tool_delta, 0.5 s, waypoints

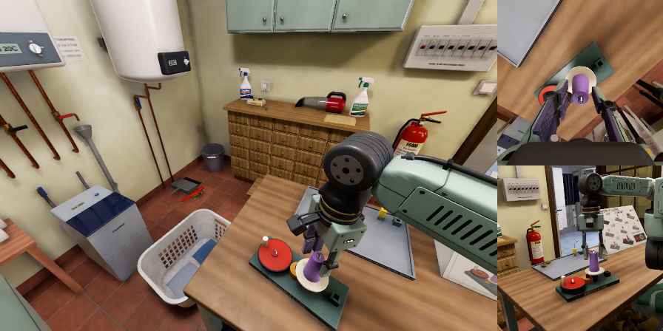R 149 386 218, 0 100 0, 20 0 -98, 41. Base. Camera 1354, 0 57 82, 100 0 0

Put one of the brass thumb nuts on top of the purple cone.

R504492445500500492500 B500500500
